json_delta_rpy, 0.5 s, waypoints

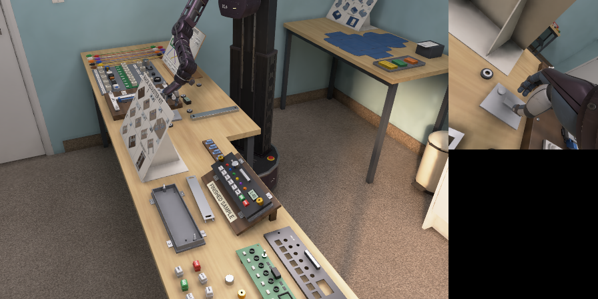R 555 -26 825, 0 0 -100, 84 -55 0, 26, tips 12 20 105, 20 58 106, 6 59 106, -8 34 55, -18 33 50. Base. Camera 1772 1218 1707, -66 -51 -55, -60 80 0

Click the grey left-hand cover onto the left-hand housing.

{"arm": {"position": {"x": -1.4, "y": 0.2, "z": -40.3}, "rotation": {"roll": -0.5, "pitch": -0.1, "yaw": 0.0}, "thumb": {"thumb_x": 0.1, "thumb_y": -0.1, "thumb_z": 0.0}, "index": {"index_x": 0.0, "index_y": 0.1, "index_z": 0.0}, "middle": {"middle_x": 0.0, "middle_y": 0.1, "middle_z": 0.0}, "ring": {"ring_x": 0.0, "ring_y": 0.0, "ring_z": 0.1}, "little": {"little_x": 0.1, "little_y": 0.0, "little_z": 0.0}}, "base": {"forward": 0.0, "left": 0.1, "turn_left": 0.0}}
